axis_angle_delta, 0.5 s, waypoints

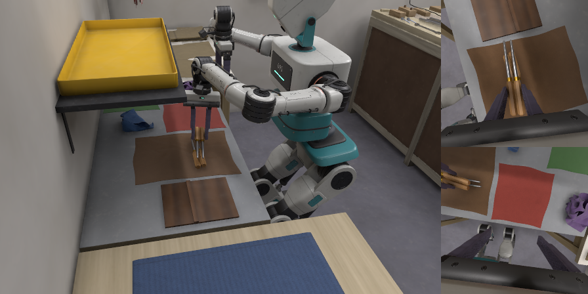R 335 -163 175, 0 0 -100, 0 -100 0, 128. L 480 95 66, 10 17 -98, 98 -16 7, 38. Base. Camera 657 1172 756, -19 -80 -56, -97 22 1

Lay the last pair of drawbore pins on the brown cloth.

right position: 0.0 0.0 0.0
left position: 0.3 -1.9 -2.1; rotation: -0.08 0.04 1.00 8.4; gripper: 3.0
base: 0.0 0.0 0.0
